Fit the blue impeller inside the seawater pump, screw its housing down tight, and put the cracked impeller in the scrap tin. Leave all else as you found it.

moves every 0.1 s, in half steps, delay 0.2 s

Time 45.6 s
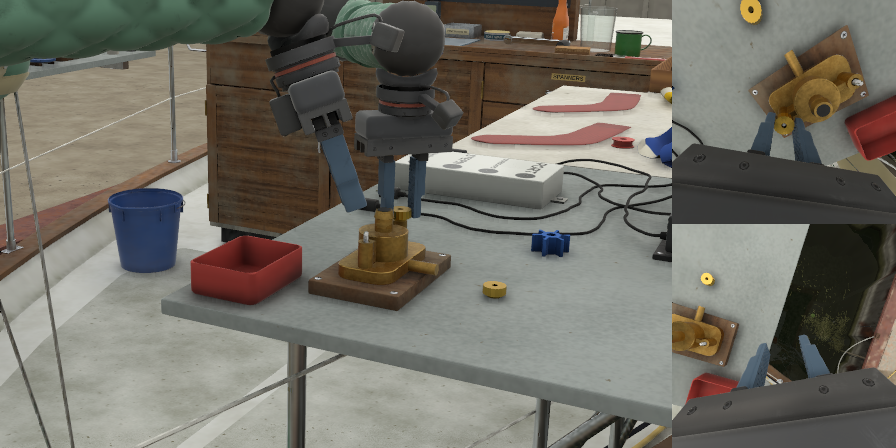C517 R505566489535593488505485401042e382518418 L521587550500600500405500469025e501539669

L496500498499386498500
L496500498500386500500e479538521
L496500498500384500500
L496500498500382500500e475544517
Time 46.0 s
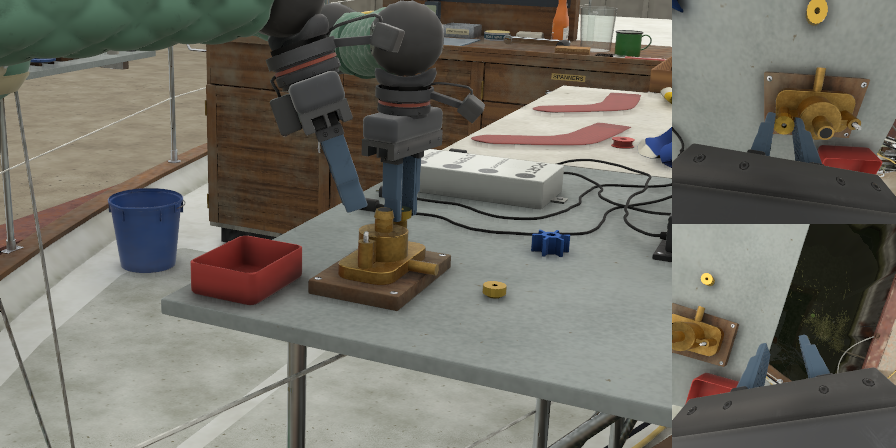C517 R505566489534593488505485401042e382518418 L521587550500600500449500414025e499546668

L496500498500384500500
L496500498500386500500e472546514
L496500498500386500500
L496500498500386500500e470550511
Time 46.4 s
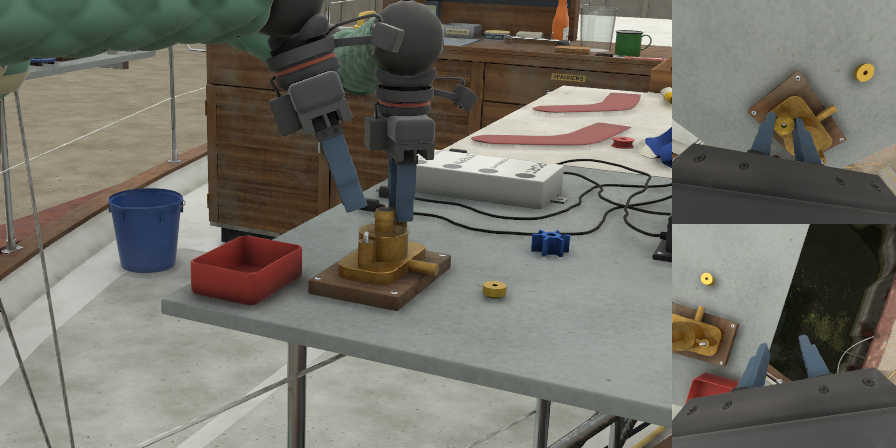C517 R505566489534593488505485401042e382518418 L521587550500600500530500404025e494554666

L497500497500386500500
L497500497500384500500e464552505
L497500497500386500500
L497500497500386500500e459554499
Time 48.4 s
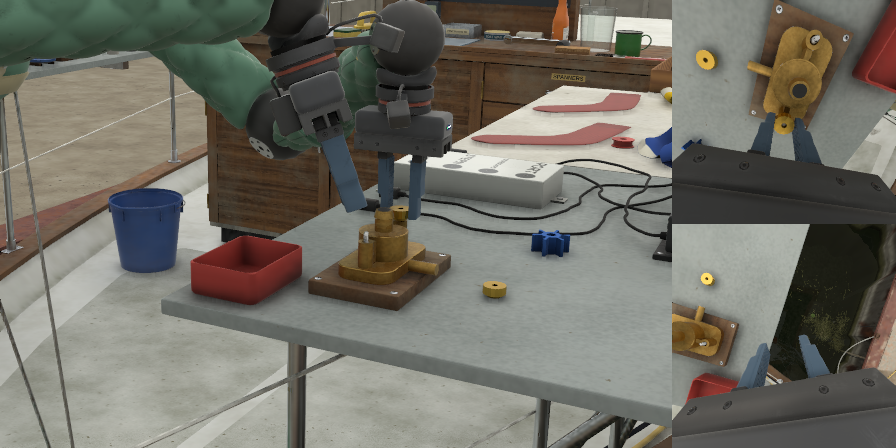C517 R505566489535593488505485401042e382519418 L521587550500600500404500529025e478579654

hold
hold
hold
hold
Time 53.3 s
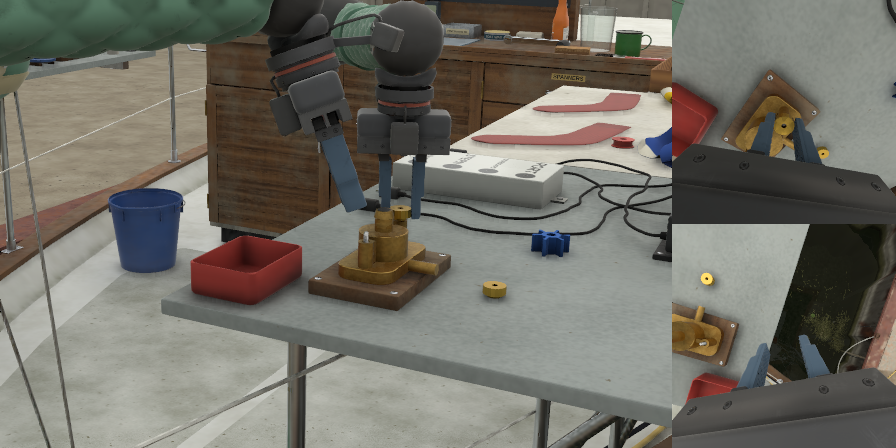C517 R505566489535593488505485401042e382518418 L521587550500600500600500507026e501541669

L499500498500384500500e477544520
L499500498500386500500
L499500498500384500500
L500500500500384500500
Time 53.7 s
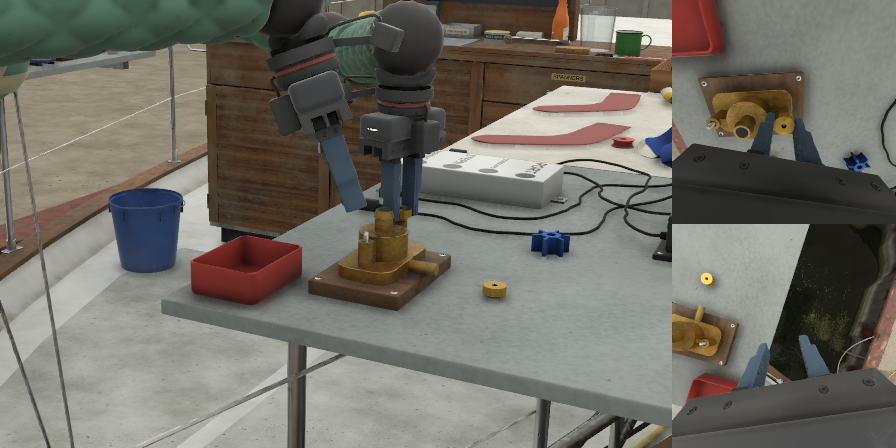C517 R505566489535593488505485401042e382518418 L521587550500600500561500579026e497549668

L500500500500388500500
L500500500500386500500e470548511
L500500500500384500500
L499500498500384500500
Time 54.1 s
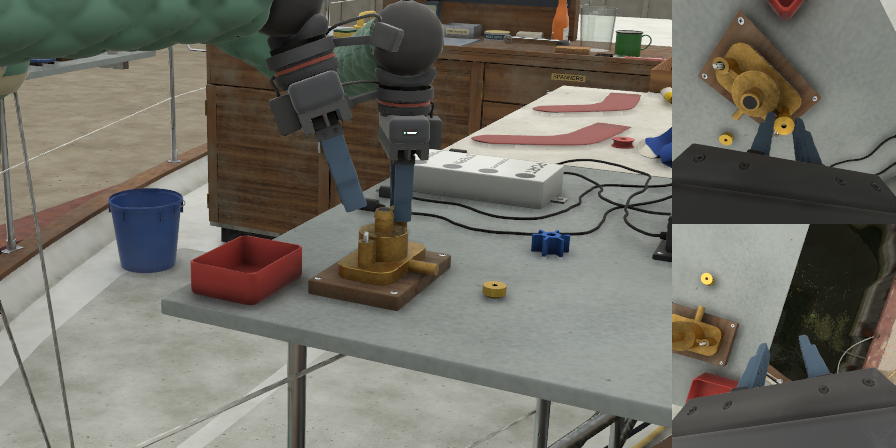C517 R505566489535593488505485401042e382519418 L521587550500600500483500599026e493557665

L499500498500384500500
L499500498500384500500
L500500500500390500510e459552496
L500500500500426500500
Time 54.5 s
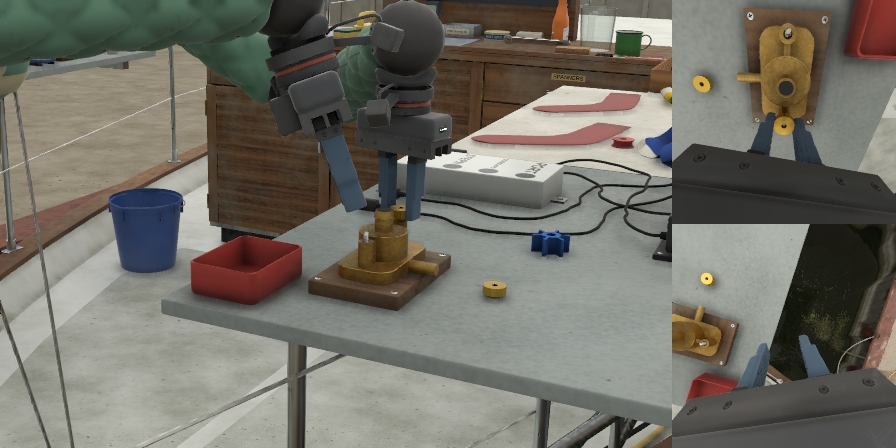C517 R505566489535593488505485401042e382519418 L521587550500600500415500553026e487567661

L499500498500468500500
hold
hold
hold
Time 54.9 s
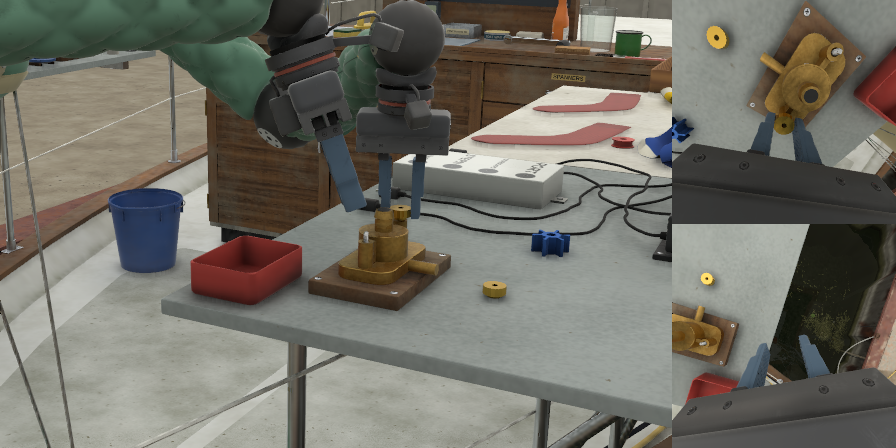C517 R505566489535593488505485401042e383518418 L521587550500600500401500512026e481575657

hold
L496500498
hold
hold
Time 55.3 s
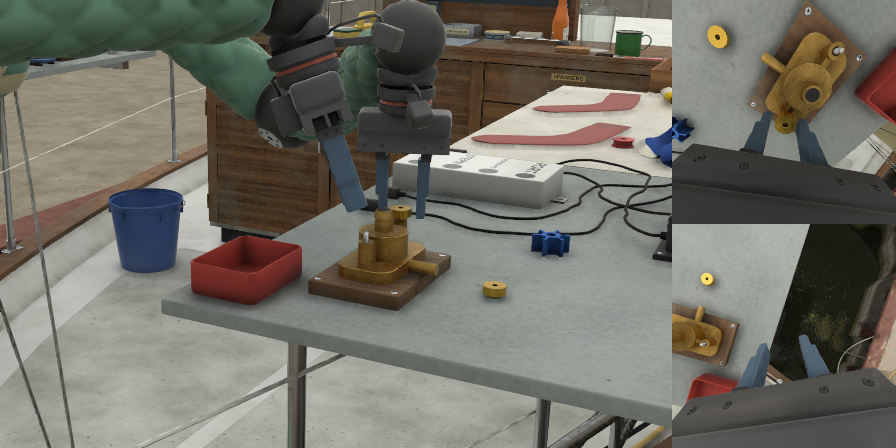C517 R505566489534593488505485401042e383518418 L522587550500600500401500512036e481575657

hold
L499502498500546500500
L499502498500592500500
L499500498500612500500
L496500498500614500500
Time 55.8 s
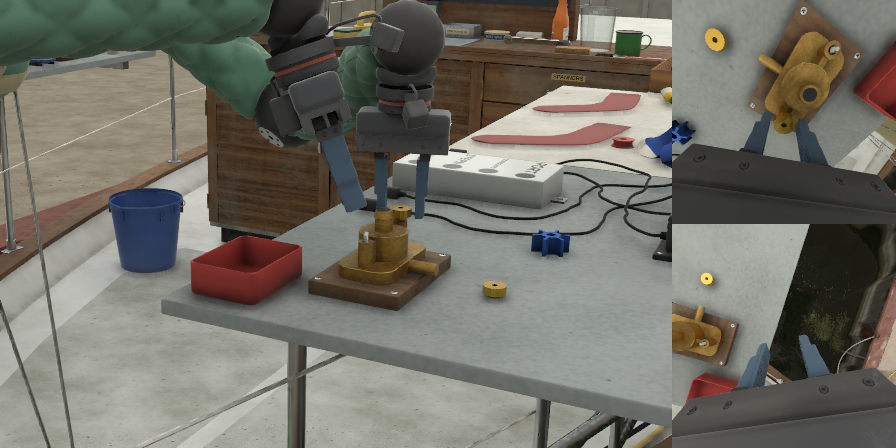C517 R505566489535593488505485401042e382518418 L521587550500600500403500524036e482573658

L496500498500614500500
L497500497500614500500
L497500497500614500500e520460544
L499500498500612500500
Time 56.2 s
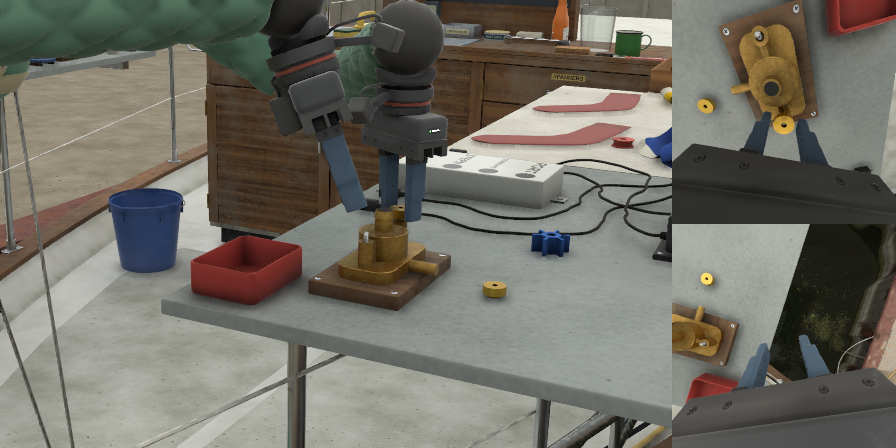C517 R505566489534593488505485401042e382518418 L521587550500600500451500587036e490562664

L497502500501612502500
L499500498501614502500
L497500497498616501500
L499500498498614501500
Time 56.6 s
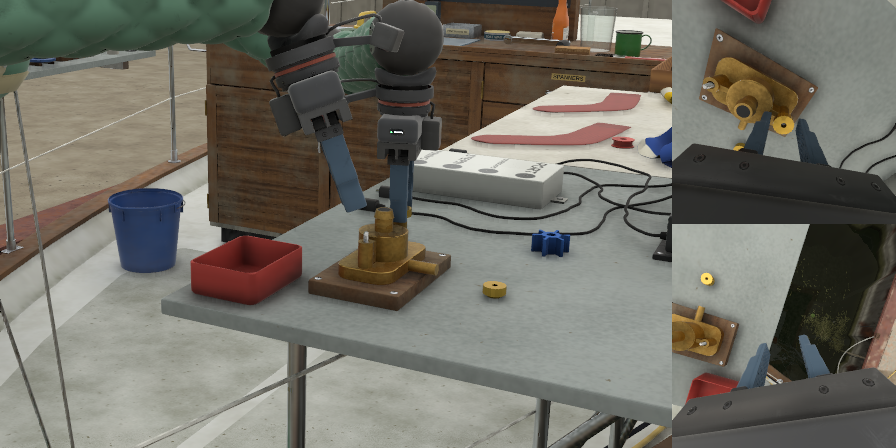C517 R505566489535593488505485401042e382518418 L521587550500600501530499595036e495553667

L497502500500614500500
L497500497500612500500
L496500498500612500500e509472535
L499500498500614500500
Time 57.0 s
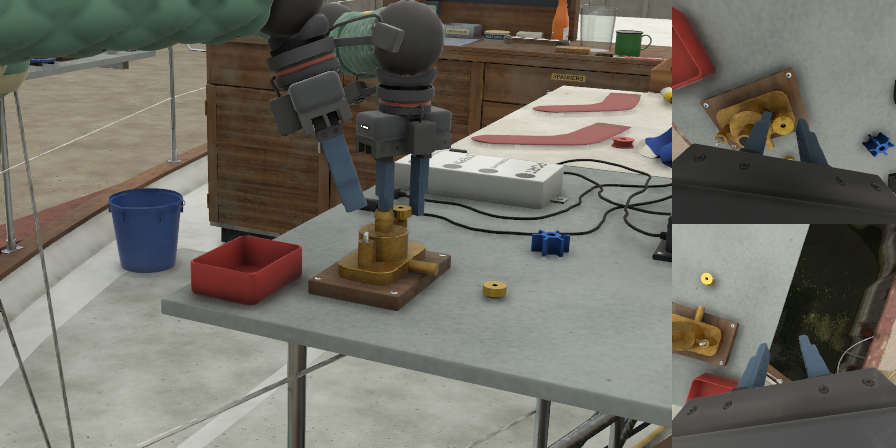C517 R505566489534593488505485401042e382518418 L522587550500600500591500541036e499544669

L497502500501614502500
L499500498500612500500
L497502497500614500500
L499500498500614500500
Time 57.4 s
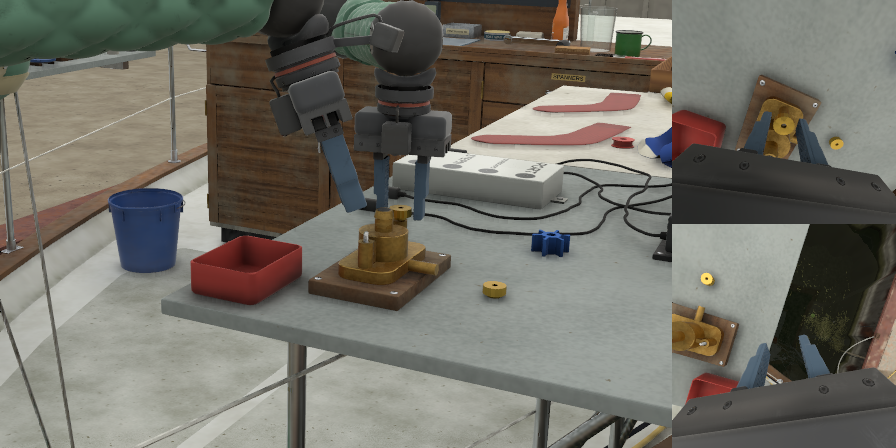C517 R505566489535593488505485401042e382519418 L521587550500600500592500461036e502537669

L499500498501614502500
L499500498501614502500
L496502498500614500500
L496500498500606500500
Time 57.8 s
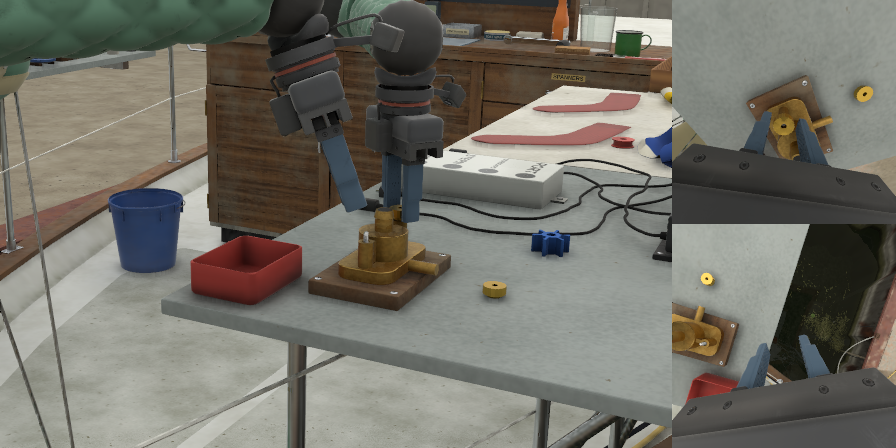C517 R505566489535593488505485401042e382518418 L521587550500600500534500406036e505530670

L497500497500566500500
L499500498500528500500
hold
L499500498500500500483
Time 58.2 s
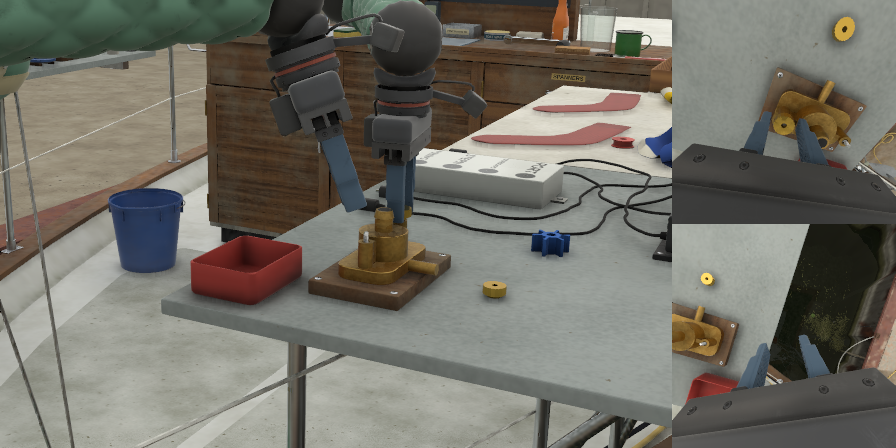C517 R505566489535593488505485401042e382518418 L521587550501600500466500406036e506525670

L497500497
hold
hold
L497500497500492500500
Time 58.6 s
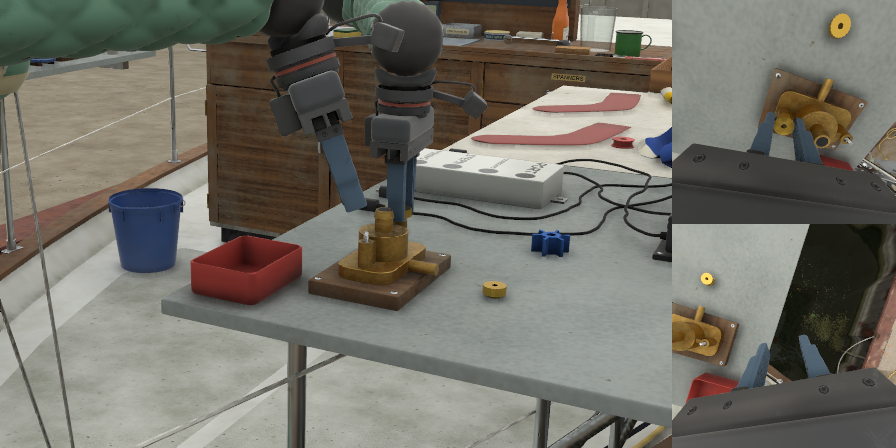C517 R505566489534593488505485401042e382519418 L521587550500600500463500407026e506525670

L497500497500452500500
L497500497500410500490
L496500498500390500500
L497500497500386500500e484536530
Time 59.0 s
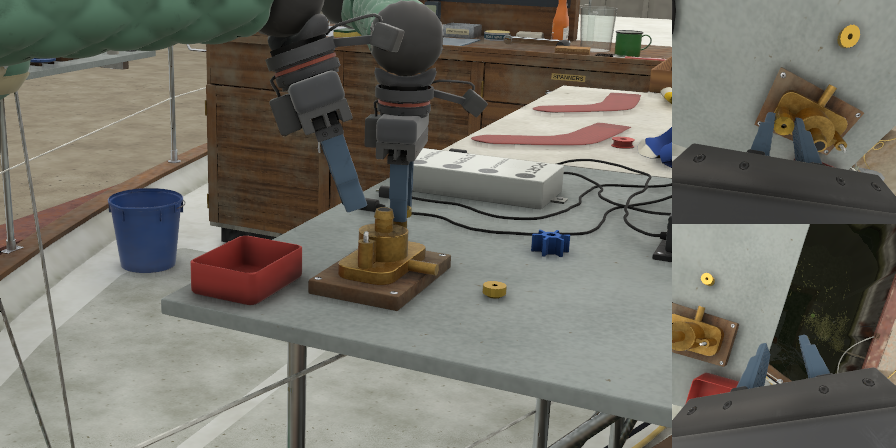C517 R505566489535593488505485401042e382518418 L521587550500600500485500401025e506526670

L497500497500384500500
L497500497500386500500
L497500497500382500500
L497500497500384500500
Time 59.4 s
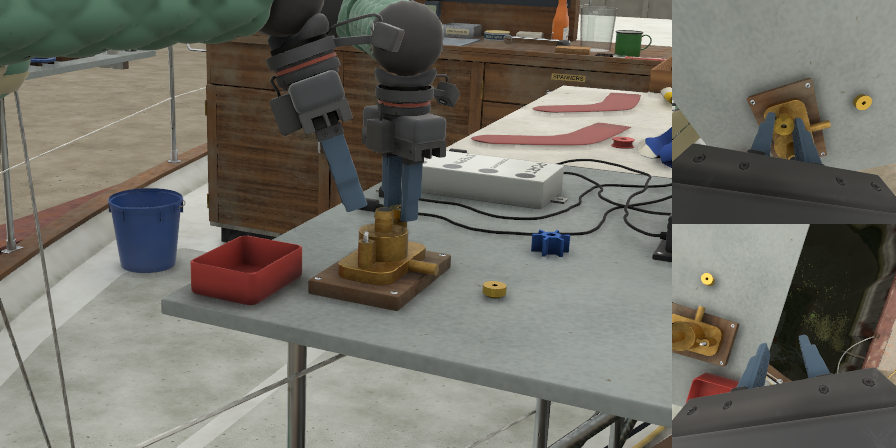C517 R505566489535593488505485401042e382518418 L521587550500600500562500422025e504533670

L497500497500382500500
L497500497499384498500
L497500497499382498500
L497500497499384498500
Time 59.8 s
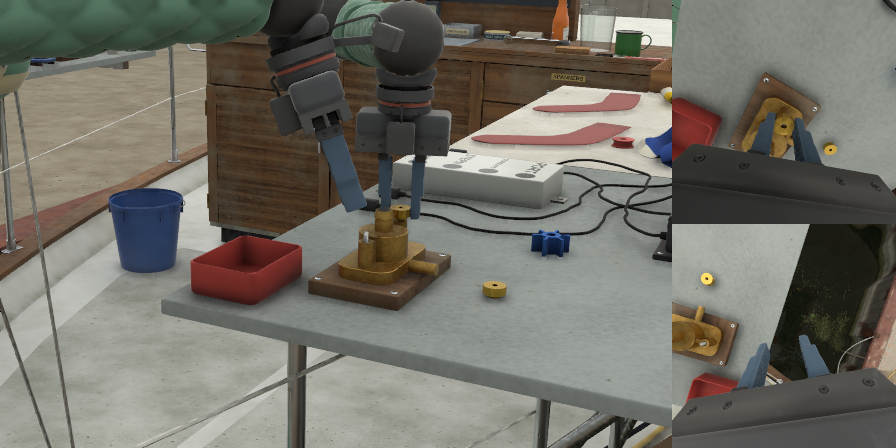C517 R505566489534593488505485401042e382518418 L521587550500600501600500494025e502539669

L497500497500384500500
L497500497500382500500e476546521
L497500497500386500500
L497500497500384500500
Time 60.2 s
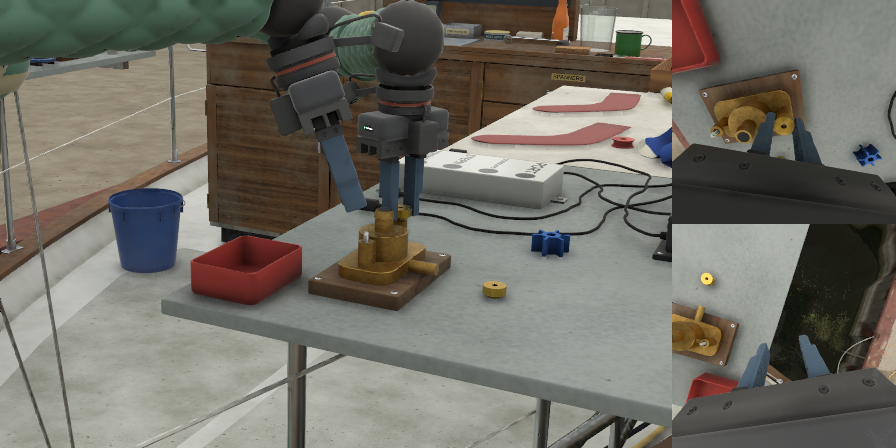C517 R505566489535593488505485401042e382518418 L521587550500600500572500570025e498546668

L497500497500382500500
L497500497500384500500
L497500497502384499500e470550511
L499500498502384499500
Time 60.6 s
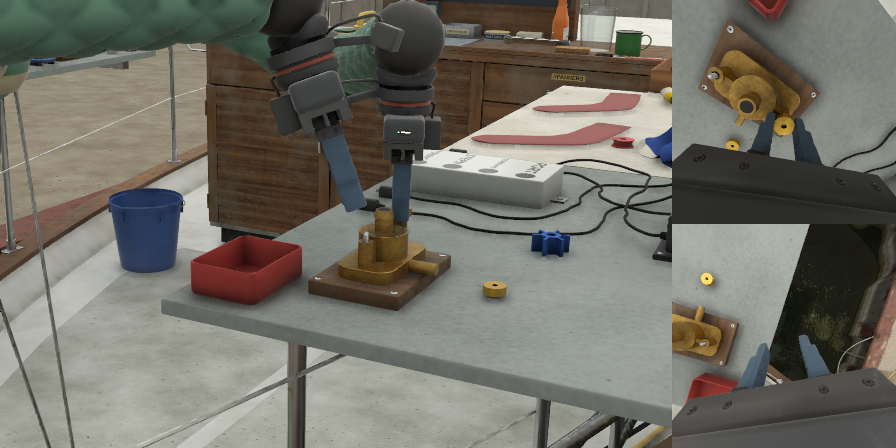C517 R505566489535593488505485401042e382518418 L521587550500600500496500600025e494555666

L497500497500382500500
L497500497499384498500
L497500497499384498500
L497500497500390500511e458554497
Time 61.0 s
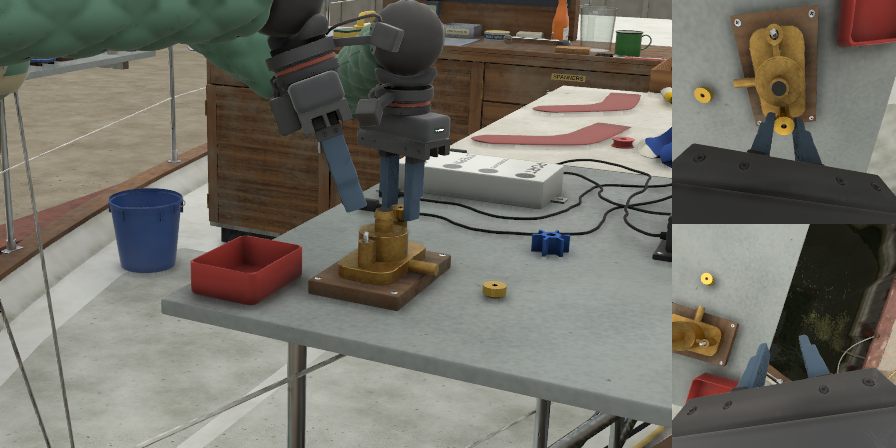C517 R505566489535593488505485401042e382518418 L521587550500600501424500565025e488565662

L499500498500430500500
hold
hold
L499502498
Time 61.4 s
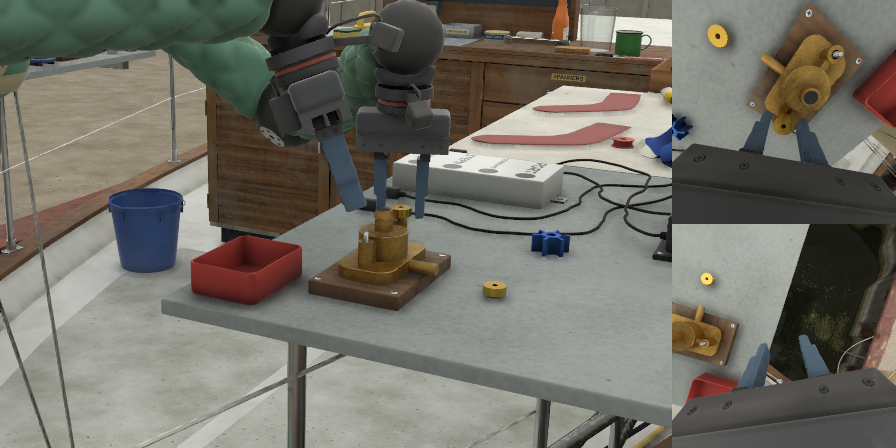C517 R505566489535593488505485401042e382518418 L521587550500600501400500508036e482574657

L499502498500498500500
hold
hold
L496500498500546500500
L496500498500592500500
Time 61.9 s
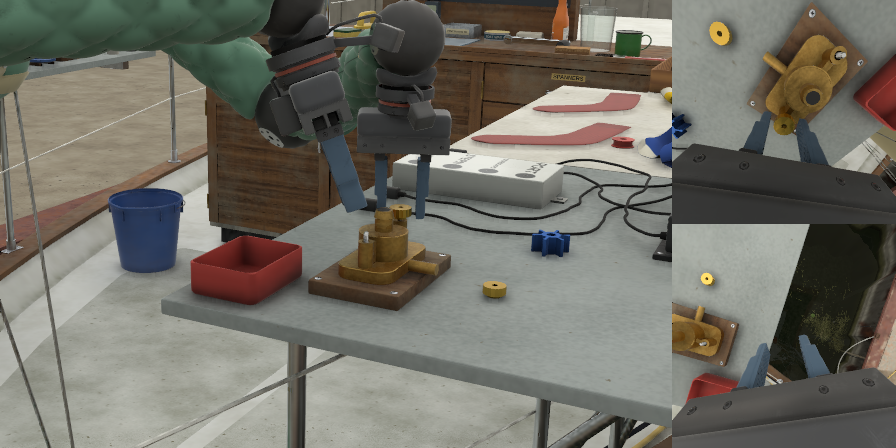C517 R505566489534593488505485401042e382518418 L521587550500600501400500507036e481574657

L500500500500612500500
L499502498498614501500
L499500498498614501500
L496500498500612500500e523460547
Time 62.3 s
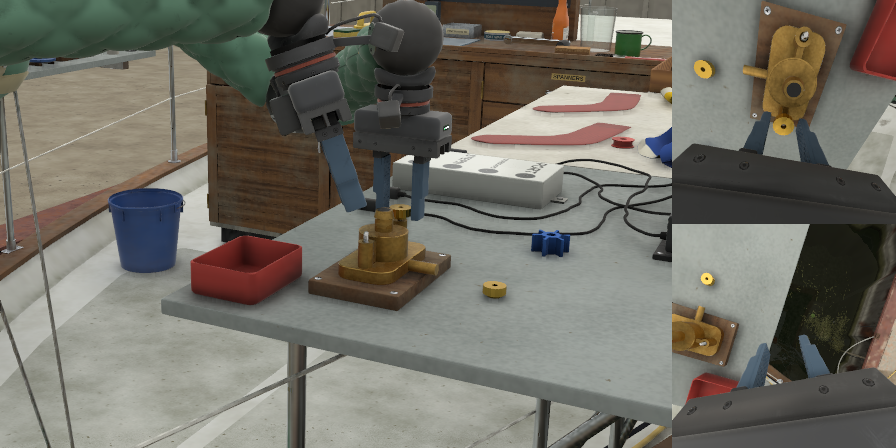C517 R505566489535593488505485401042e382518418 L521587550501600501417500556036e487567661

L496500498500612500500
L497500497500614500500
L499500498500614500500
L497502500501612502500
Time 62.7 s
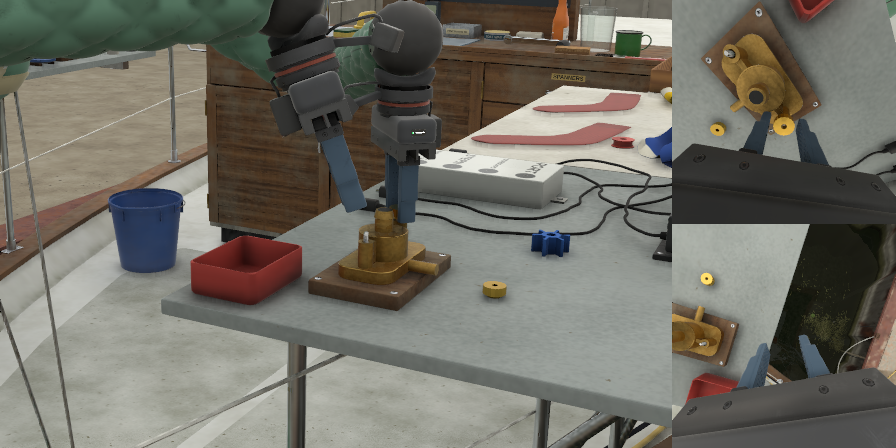C517 R505566489534593488505485401042e382519418 L521587550501600500485500599036e493558665

L499500498501614502500
L499500498498614501500
L497502500498614501500
L497500500500614500500
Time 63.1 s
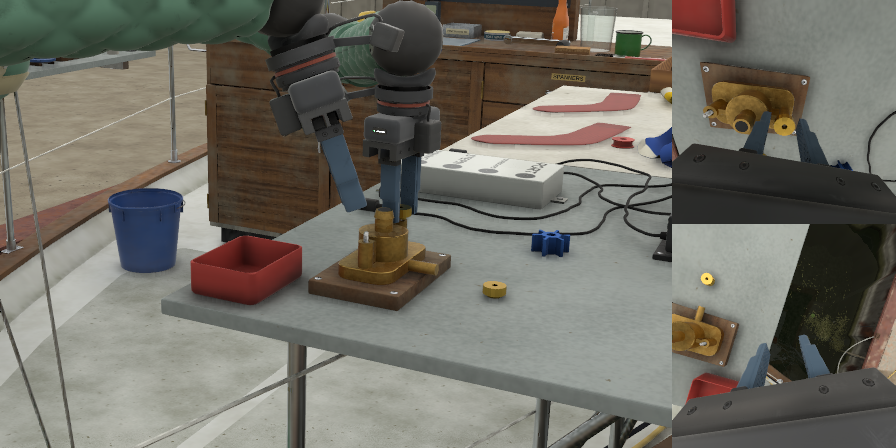C517 R505566489535593488505485401042e382518418 L521587550500600501563499578036e498548667

L497500497500614500500e508470533
L497500497500614500500
L499502498500612500500
L499500498500612500500
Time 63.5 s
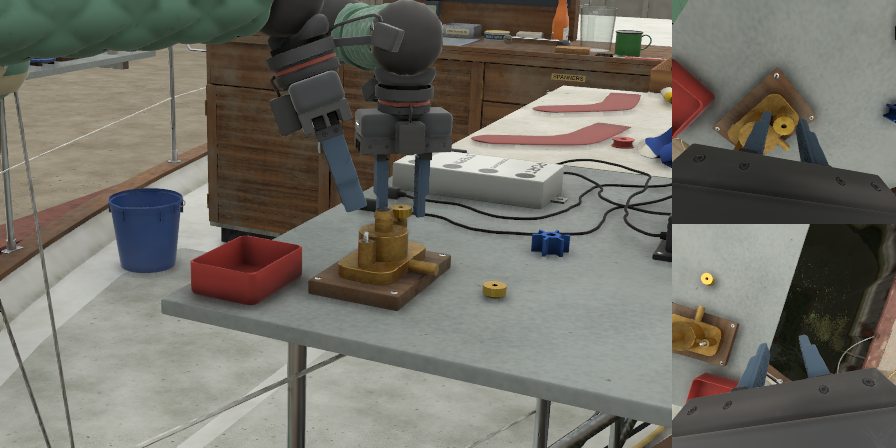C517 R505566489535593488505485401042e382518418 L521587550500600500600500506036e501540669

L499500498500612500500
L499500498500614500500
L497502500500614500500
L496500498501612502500
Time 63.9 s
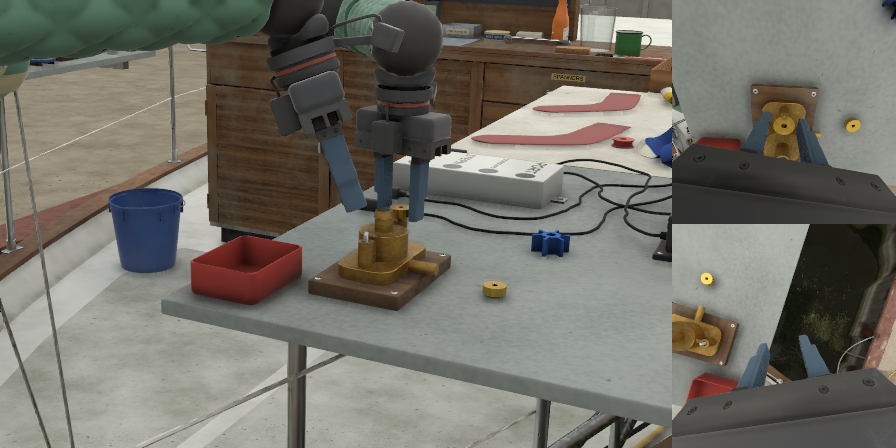C517 R505566489534593488505485401042e382518418 L521587550500600500573500431036e503534670

L499500498501614502500
L499500498500608500500
L499502498500568500500
L497500497500526500500
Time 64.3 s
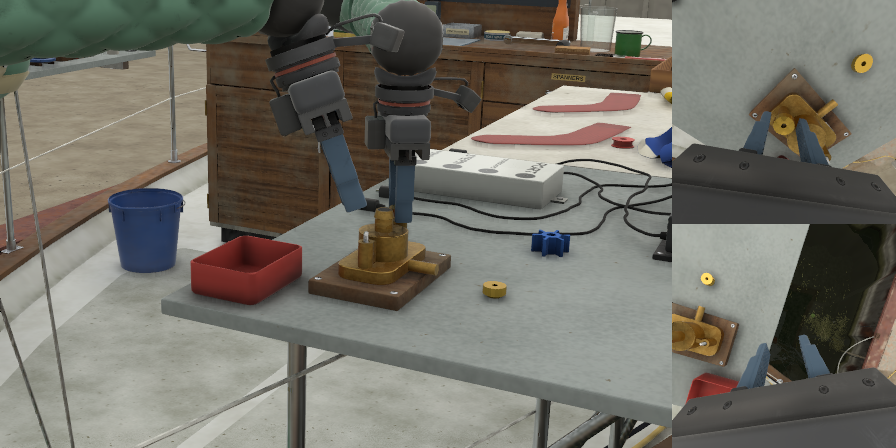C517 R505566489535593488505485401042e382518418 L521587550500600500499500400036e506527670

hold
L497502500500500500483
L497502500
hold
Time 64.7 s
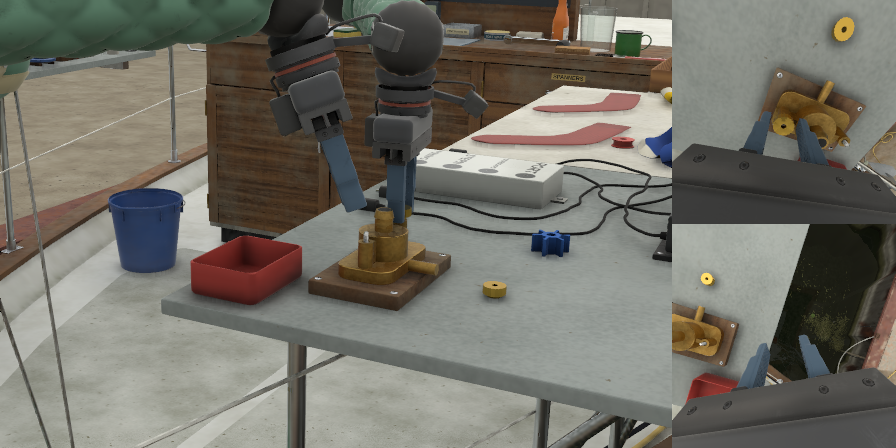C517 R505566489535593488505485401042e382518418 L521587550500600500468500405036e506525670

hold
L497500497500492500500
L497500497500452500500
L497500497500412500490
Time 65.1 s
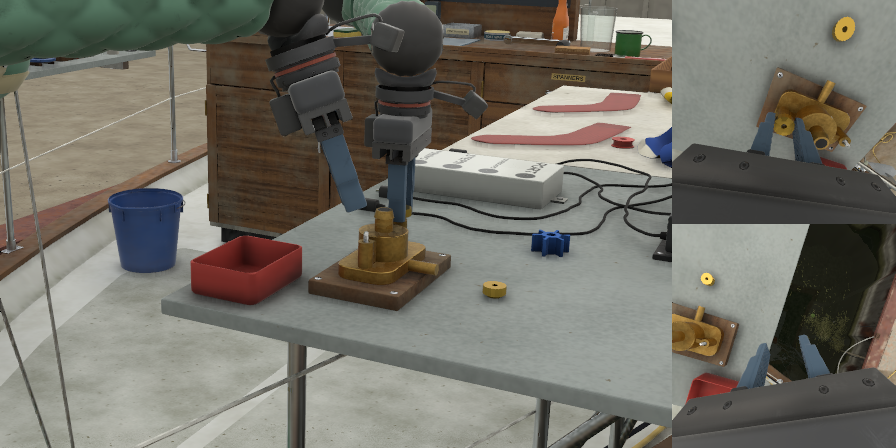C517 R505566489535593488505485401042e382518418 L521587550500600500468500405025e506525670

L497500497500390500500e487534530
L499500498500382500500
L499500498500384500500
L499500498500384500500
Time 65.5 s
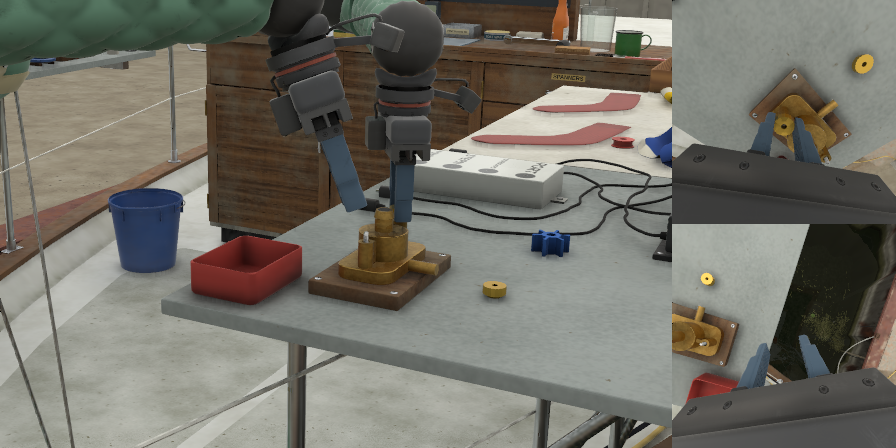C517 R505566489535593488505485401042e382518418 L521587550500600500520500402025e505529670

L497500497500384500500
L497500497500384500500
L497500497500386500500
L497500497500386500500
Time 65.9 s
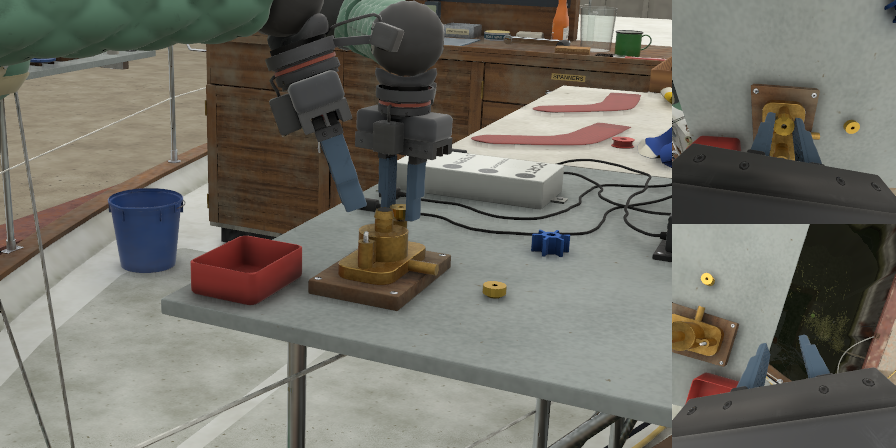C517 R505566489535593488505485401042e382519418 L521587550500600500587500450025e503536670

L499500498500386500500e480540526
L497500497500384500500
L497500497500384500500
L497500497500384500500
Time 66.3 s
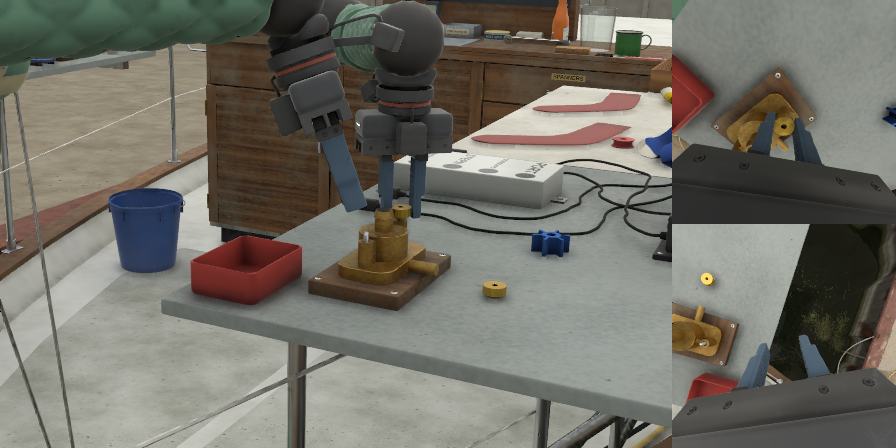C517 R505566489535593488505485401042e382519418 L521587550500600500595500530025e500543669

L497500497500386500500
L497500497500386500500
L497500497500384500500e472548517
L497500497500384500500
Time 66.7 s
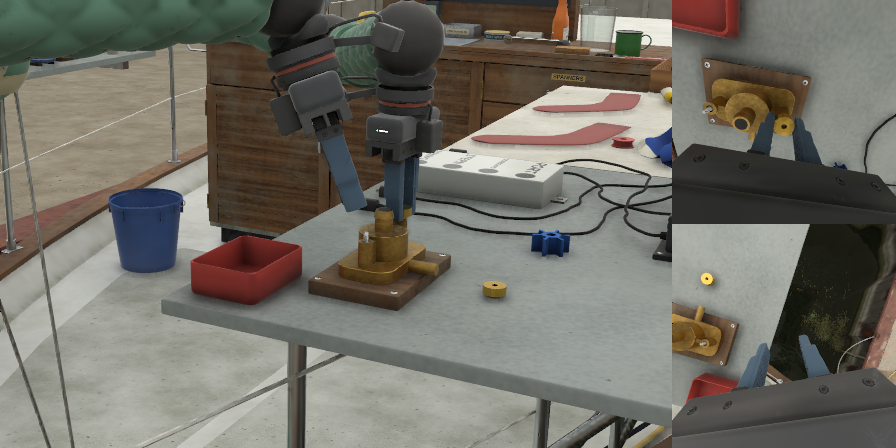C517 R505566489535593488505485401042e382519418 L521587550500600500542500591025e497551667

L497500497500384500500
L497500497500386500500
L497500497500384500500
L497500497500386500500e462554502
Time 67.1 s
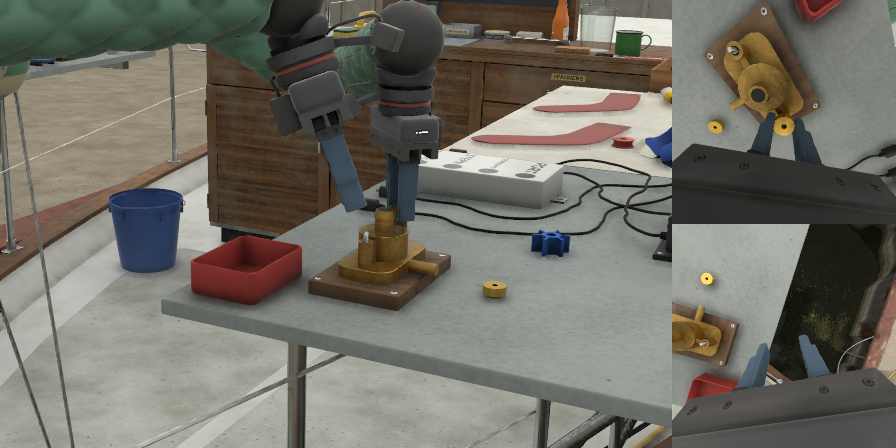C517 R505566489535593488505485401042e382519418 L521587550500600500460500592025e492560664

L497500497500386500500
L497500497500392500511
L497500497500430500500
L497500497500470500500
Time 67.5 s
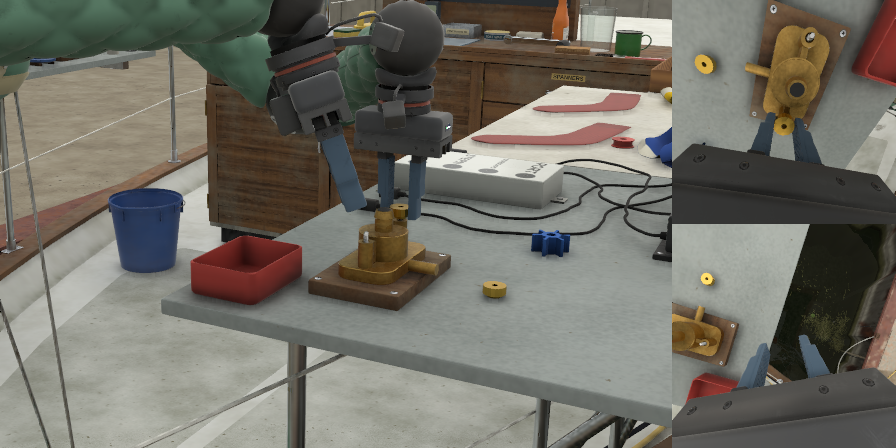C517 R505566489535593488505485401042e382518418 L521587550500600500406500533025e485570660

hold
hold
hold
L499500498500548500500
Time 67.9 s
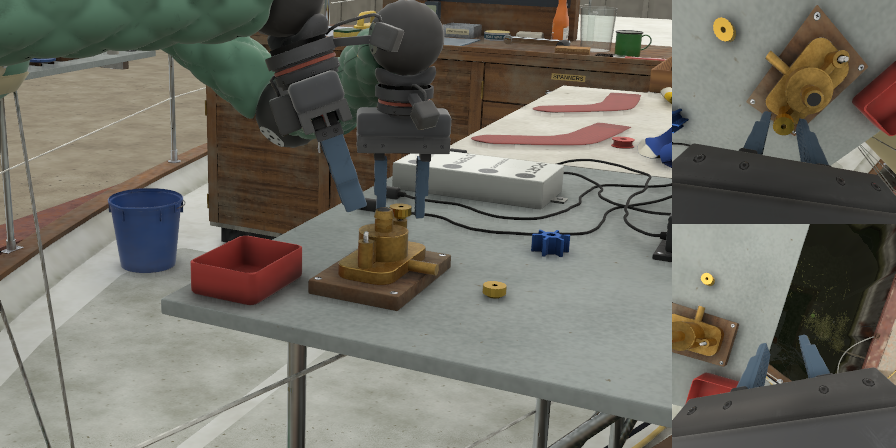C517 R505566489535593488505485401042e382518418 L521587550500600501400500501036e482574657

L499500498500594500500
L497500500500614500500
L496500498498612501500
L499500498498614501500e525458550
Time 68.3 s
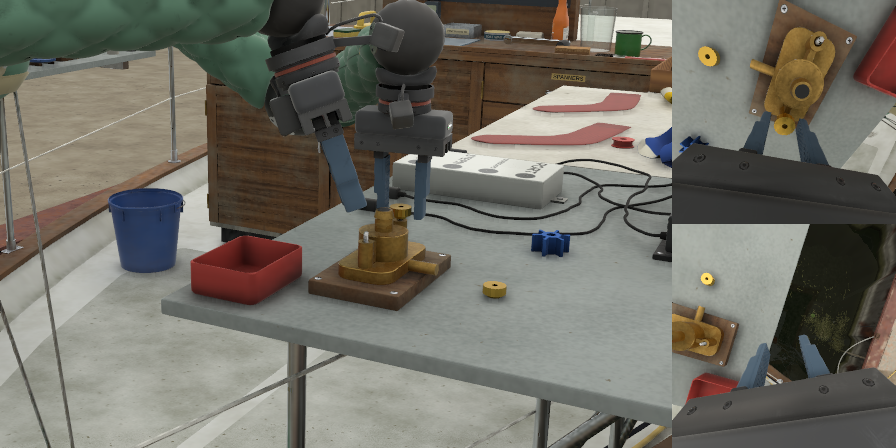C517 R505566489535593488505485401042e382518418 L521587550500600501410500543036e485569660

L499500498500614500500
L496500498500616500500
L497498497500616500500
L499500498500614500500
